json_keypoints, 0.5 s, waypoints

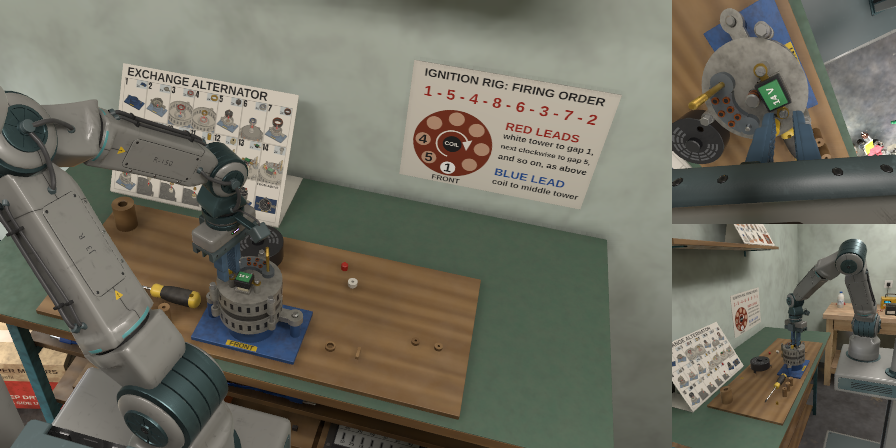R 392 61 182, 0 0 -100, -94 35 0, 18. Base. Camera -416 -314 1087, 73 17 -67, 26 -96 4
{"arm": {"points": [392.5, 61.5, 302.0, 409.9, 54.5, 182.0, 374.7, 67.8, 182.0]}, "base": [0.0, 0.0, 0.000]}

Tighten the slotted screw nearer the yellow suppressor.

{"arm": {"points": [386.8, 61.7, 301.9, 402.7, 68.1, 181.9, 370.7, 54.9, 181.9]}, "base": [0.0, 0.1, 0.000]}
